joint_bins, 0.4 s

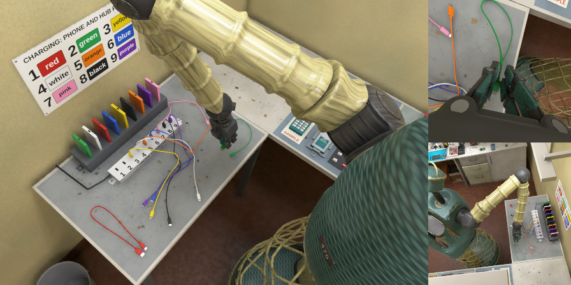R joints 119 22 -34 138 -44 12 -30, 254 -499 117, -25 -5 -97, -57 81 10, 15. Torso joints 806. Camera 506 108 1117, -17 -51 -84, -98 20 7

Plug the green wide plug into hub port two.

154 129 169 109 152 12 140 13 128
